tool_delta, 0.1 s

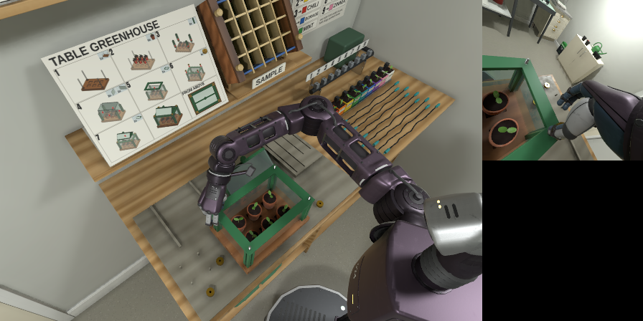R -55 750 373, 0 100 1, -34 1 -94, 37, tips 12 11 105, 20 61 105, 5 61 105, -8 34 52, -17 30 48. Base. Camera 926, 1 80 60, 100 -2 0

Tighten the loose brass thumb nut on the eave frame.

R494516500500500500494t500505500i500500500m500501500r500500500l500500500 B500500500
